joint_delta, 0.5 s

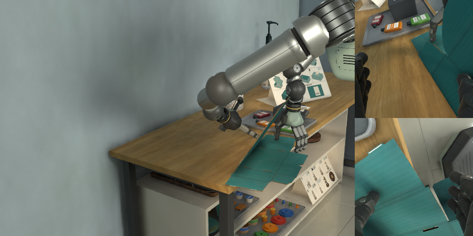R joints 72 43 -118 109 -53 -30 -17, 398 -220 762, 10 -2 -99, -97 22 -10, 103, tips 0 -61 145, 23 59 147, 0 59 147, -23 59 147. L joints 54 25 -85 72 -35 21 106, 531 -79 848, -4 -85 -52, -93 22 -29, 126, tips 0 75 145, 23 -74 147, 0 -74 147, -23 -74 147. Torso joints 807. Base. Camera -365 1400 1473, 61 -73 -32, -77 -63 -4

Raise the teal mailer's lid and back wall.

R494487502458498555479497t500504502i500500500m500500500r500499500 L522492447564513380457500t500503499i500500500m500500500r500500500 T499 B500500500
